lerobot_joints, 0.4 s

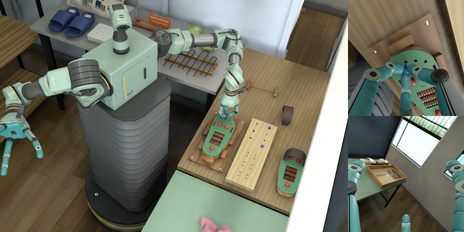R joints 145 15 63 137 69 135 94, 206 -621 1342, 77 -63 -7, -64 -77 -1, 142, tips 0 -82 147, 71 41 147, -71 41 147. L joints 69 63 -75 123 -137 112 38, 396 310 904, 0 0 -100, 96 29 0, 8, tips 0 12 147, 12 -6 147, -10 -6 147. Torso joints 374. Base. Camera 964 -829 2268, -41 52 -75, 76 65 4
{"right_j1.pos": 145.1, "right_j2.pos": 14.9, "right_j3.pos": 63.4, "right_j4.pos": 137.1, "right_j5.pos": 69.5, "right_j6.pos": 135.3, "right_j7.pos": 94.4, "right_grip.pos": 100, "right_thumb_x.pos": 0.0, "right_thumb_y.pos": -81.8, "right_thumb_z.pos": 146.7, "right_index_x.pos": 70.7, "right_index_y.pos": 40.8, "right_index_z.pos": 146.7, "right_middle_x.pos": -70.7, "right_middle_y.pos": 40.8, "right_middle_z.pos": 146.7, "left_j1.pos": 69.3, "left_j2.pos": 63.3, "left_j3.pos": -75.2, "left_j4.pos": 122.8, "left_j5.pos": -136.5, "left_j6.pos": 111.9, "left_j7.pos": 38.3, "left_grip.pos": 6, "left_thumb_x.pos": 0.0, "left_thumb_y.pos": 11.6, "left_thumb_z.pos": 146.8, "left_index_x.pos": 11.8, "left_index_y.pos": -6.5, "left_index_z.pos": 146.7, "left_middle_x.pos": -9.6, "left_middle_y.pos": -6.1, "left_middle_z.pos": 146.5, "t1.pos": 374.3, "forward.pos": 0.0, "left.pos": 0.0, "turn_left.pos": 0.0}

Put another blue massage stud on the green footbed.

{"right_j1.pos": 145.1, "right_j2.pos": 14.9, "right_j3.pos": 63.4, "right_j4.pos": 137.1, "right_j5.pos": 69.5, "right_j6.pos": 135.3, "right_j7.pos": 94.4, "right_grip.pos": 100, "right_thumb_x.pos": 0.0, "right_thumb_y.pos": -81.8, "right_thumb_z.pos": 146.7, "right_index_x.pos": 70.7, "right_index_y.pos": 40.8, "right_index_z.pos": 146.8, "right_middle_x.pos": -70.7, "right_middle_y.pos": 40.8, "right_middle_z.pos": 146.8, "left_j1.pos": 67.1, "left_j2.pos": 62.9, "left_j3.pos": -75.8, "left_j4.pos": 121.6, "left_j5.pos": -137.4, "left_j6.pos": 110.0, "left_j7.pos": 38.6, "left_grip.pos": 0, "left_thumb_x.pos": 0.0, "left_thumb_y.pos": 5.1, "left_thumb_z.pos": 143.7, "left_index_x.pos": 4.5, "left_index_y.pos": -0.9, "left_index_z.pos": 142.7, "left_middle_x.pos": -2.9, "left_middle_y.pos": -3.5, "left_middle_z.pos": 143.4, "t1.pos": 374.3, "forward.pos": 0.0, "left.pos": 0.0, "turn_left.pos": 0.0}
